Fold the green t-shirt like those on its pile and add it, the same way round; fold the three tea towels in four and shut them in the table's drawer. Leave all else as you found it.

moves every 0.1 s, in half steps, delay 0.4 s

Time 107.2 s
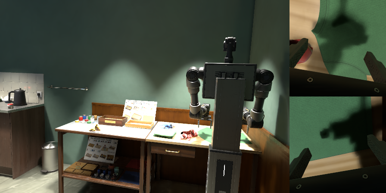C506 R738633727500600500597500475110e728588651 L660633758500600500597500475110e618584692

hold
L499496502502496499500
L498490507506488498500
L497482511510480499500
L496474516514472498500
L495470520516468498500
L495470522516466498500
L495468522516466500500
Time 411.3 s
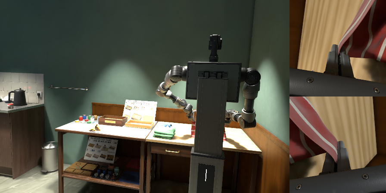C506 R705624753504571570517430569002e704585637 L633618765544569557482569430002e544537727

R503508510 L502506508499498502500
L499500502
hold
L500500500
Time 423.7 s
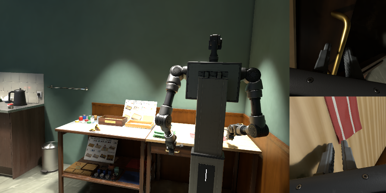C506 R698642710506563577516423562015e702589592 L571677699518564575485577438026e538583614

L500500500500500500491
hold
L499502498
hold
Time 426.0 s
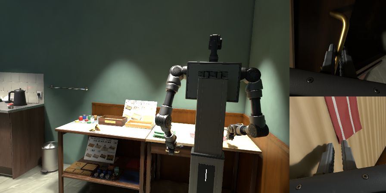C506 R698642710506563577516423562015e702589592 L571678698518564575486577437010e539583614

L496498485
L496498485
L495498483
L495498483
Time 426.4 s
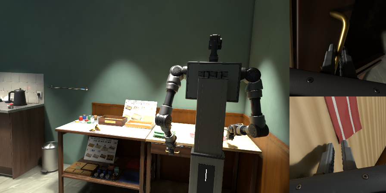C506 R698642710506563577516423562015e702589592 L571678696518564575486577437010e538582613

L495498483
L496498485
L495498483
L495498483
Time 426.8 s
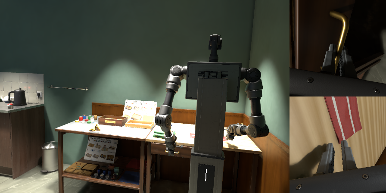C506 R698642710506563577516423562015e702589592 L570678694518564575486577438010e538582611

L495498483
L496498485
L496498485
L495498483
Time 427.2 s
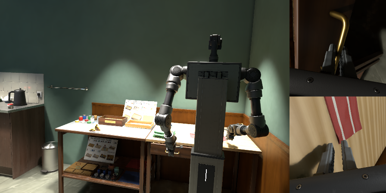C506 R698642710506563577516423562015e702589592 L570678691518564575486577438010e538581610

L495498483
L495498483
L496498485
L495498483
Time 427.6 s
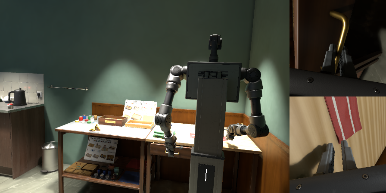C506 R698642710506563577516423562015e702589592 L569678689518564575486577438010e537580608

L495498483
L495498483
L496498485
L496498485
